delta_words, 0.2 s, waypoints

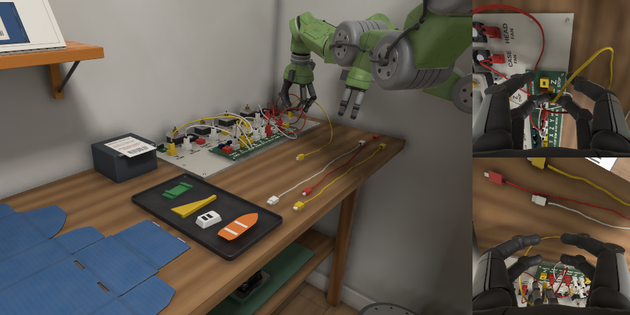R 343 328 1049, -17 99 -1, -36 -7 -93, 27, tips 18 -22 131, 18 21 131, -18 21 131, -18 -21 131. L 198 329 1146, -1 99 13, 75 10 -65, 48, tips 19 31 147, 18 -33 146, -18 -10 143, -18 6 142. Base. Camera 416, 1 41 91, 100 -1 0

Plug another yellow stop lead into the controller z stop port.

R right 0t500500499i500501500m500500500r500501500 L left 5 down 5 away 4 tipaway 0 open 1t500500500i500500500m500517491r500483490 B500500500
